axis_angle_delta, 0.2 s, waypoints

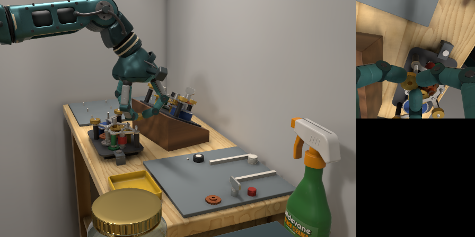R 371 149 88, 0 0 -100, -98 -19 0, 18, tips 0 -21 136, 8 5 136, -19 11 137. Base. Camera 458 -701 379, 1 95 -32, 100 -1 1

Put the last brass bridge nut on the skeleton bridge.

position: -0.1 -0.2 -0.2; gripper: 0.4; thumb: 0.0 0.6 -0.4; index: -0.1 -0.1 -0.1; middle: 0.6 -0.5 -0.5
base: 0.0 0.0 0.0
